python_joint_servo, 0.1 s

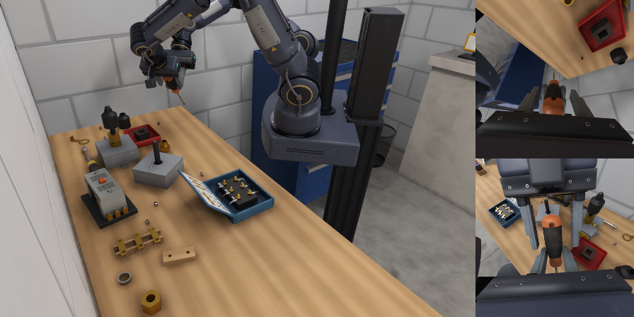R joints 13 54 51 93 -25 39 128, 481 88 1051, 0 70 -71, 100 0 0, 29. L joints 3 29 1 95 25 59 -106, 483 108 1067, 0 -67 -75, 100 0 0, 62. Torso joints 577. Base. Camera 68 1092 1425, 16 -83 -53, -98 -19 0
right.servo_j([0.224, 0.934, 0.886, 1.628, -0.436, 0.683, 2.241])
right.gripper.move(0.029)
left.servo_j([0.044, 0.507, 0.010, 1.667, 0.440, 1.029, -1.849])
left.gripper.move(0.062)
torso.move(0.577)
base.move(0.000, 0.000, 0.000)

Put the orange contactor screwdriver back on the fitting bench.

right.gripper.move(0.000)
left.servo_j([0.047, 0.499, 0.009, 1.666, 0.438, 1.037, -1.848])
